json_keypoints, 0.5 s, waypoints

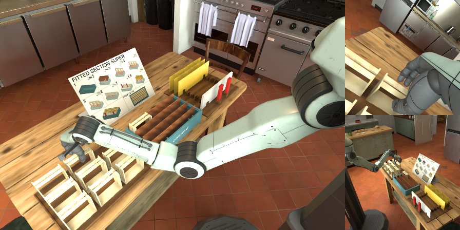R 461 619 123, 2 1 -100, 86 51 2, 44, tips 19 25 149, 31 88 150, 8 88 150, -13 49 80. Base. Camera -170 447 871, 68 -25 -69, -32 -95 2
{"arm": {"points": [458.4, 617.0, 243.2, 433.4, 602.3, 122.4, 488.4, 635.1, 124.0], "thumb": [19.1, 24.9, 148.9], "index": [31.2, 88.0, 150.3], "middle": [8.3, 88.0, 149.7], "ring": [-13.4, 48.7, 79.5]}, "base": [0.0, 0.0, 0.000]}

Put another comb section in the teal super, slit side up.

{"arm": {"points": [458.3, 616.9, 243.3, 440.3, 606.4, 122.7, 481.2, 630.8, 123.9], "thumb": [19.2, 32.6, 148.9], "index": [31.2, 79.6, 150.3], "middle": [8.3, 81.2, 149.7], "ring": [-13.4, 48.7, 79.6]}}
